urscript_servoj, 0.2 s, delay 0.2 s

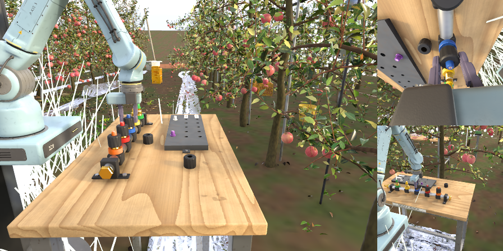R joints -8 29 -17 124 8 34 55, 466 -36 940, 0 0 -100, -99 -10 0, 33. Torso joints 546. Camera 638 -800 1155, 1 95 -30, 100 -1 0
servoj([-0.1425, 0.4975, -0.2886, 2.1702, 0.1320, 0.5914, 0.9575])
rq_move(139)
set_torso([0.546])

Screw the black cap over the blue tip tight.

servoj([-0.3097, 0.5387, -0.5488, 2.1835, 0.3729, 0.6394, 1.5608])
rq_move(174)
